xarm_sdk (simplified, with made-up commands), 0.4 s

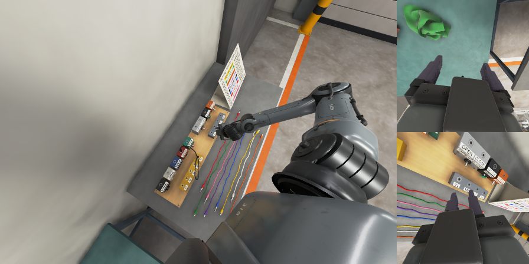R 334 -356 188, 44 -11 -89, 75 -50 43, 28. L 167 627 223, 0 0 -100, 0 -100 0, 94. Base. Head -45 68. Camera 200 -40 975, 26 -26 -93, -71 -71 0
right.set_servo_cartesian([334.4, -355.8, 188.4, 154.3, -7.6, 60.1])
right.set_gripper_position(249)
left.set_servo_cartesian([166.6, 626.6, 222.6, 180.0, 0.0, 0.0])
left.set_gripper_position(850)
base.move(0.0, 0.0, 0.0)
head.move(-45.0, 68.4)

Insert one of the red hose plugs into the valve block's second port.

right.set_servo_cartesian([334.2, -432.8, 187.9, 152.8, 8.0, 69.5])
left.set_servo_cartesian([166.4, 626.7, 222.6, 180.0, 0.0, 0.0])
base.move(-0.1, 0.0, 0.0)
